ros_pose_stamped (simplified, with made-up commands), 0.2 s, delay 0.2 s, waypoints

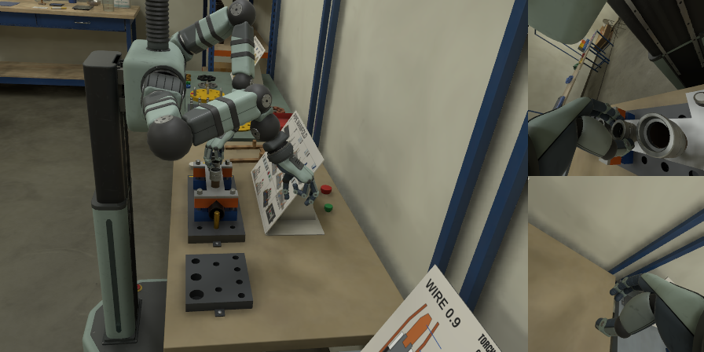R 408 -430 250, 0 0 -100, 90 -43 0, 40, tips 13 13 105, 20 66 106, 6 65 105, -9 34 55. L 225 -83 171, 3 -5 -100, 71 70 -1, 28, tips 13 -18 105, 20 -58 106, 5 -58 105, -8 -36 47. Base. Camera 131 -1363 808, 17 87 -46, 98 -15 8
right_pose: {position: {x: 0.4078, y: -0.4299, z: 0.2496}, orientation: {x: -0.846, y: -0.532, z: 0.001, w: 0.001}}
right_gripper: {position: 0.0403}
right_thumb: {thumb_x: 0.0128, thumb_y: 0.0129, thumb_z: 0.1047}
right_index: {index_x: 0.0203, index_y: 0.0663, index_z: 0.1057}
right_middle: {middle_x: 0.0058, middle_y: 0.0652, middle_z: 0.1049}
right_ring: {ring_x: -0.0088, ring_y: 0.0340, ring_z: 0.0553}
left_pose: {position: {x: 0.2250, y: -0.0829, z: 0.1712}, orientation: {x: 0.386, y: 0.922, z: -0.017, w: 0.026}}
left_gripper: {position: 0.0275}
left_thumb: {thumb_x: 0.0128, thumb_y: -0.0182, thumb_z: 0.1046}
left_index: {index_x: 0.0201, index_y: -0.0583, index_z: 0.1059}
left_middle: {middle_x: 0.0046, middle_y: -0.0584, middle_z: 0.1051}
left_ring: {ring_x: -0.0083, ring_y: -0.0358, ring_z: 0.0466}
base: {forward: 0.0000, left: 0.0000, turn_left: 0.000}

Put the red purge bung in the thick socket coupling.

right_pose: {position: {x: 0.4079, y: -0.4297, z: 0.2499}, orientation: {x: -0.849, y: -0.529, z: 0.000, w: 0.001}}
right_thumb: {thumb_x: 0.0128, thumb_y: 0.0125, thumb_z: 0.1047}
right_index: {index_x: 0.0203, index_y: 0.0660, index_z: 0.1057}
right_middle: {middle_x: 0.0058, middle_y: 0.0648, middle_z: 0.1049}
right_ring: {ring_x: -0.0088, ring_y: 0.0341, ring_z: 0.0548}
left_pose: {position: {x: 0.2251, y: -0.0826, z: 0.1712}, orientation: {x: 0.386, y: 0.922, z: -0.016, w: 0.024}}
left_gripper: {position: 0.0390}
left_thumb: {thumb_x: 0.0128, thumb_y: -0.0130, thumb_z: 0.1046}
left_index: {index_x: 0.0201, index_y: -0.0648, index_z: 0.1055}
left_middle: {middle_x: 0.0046, middle_y: -0.0652, middle_z: 0.1051}
left_ring: {ring_x: -0.0083, ring_y: -0.0348, ring_z: 0.0516}
base: {forward: 0.0008, left: 0.0000, turn_left: 0.000}
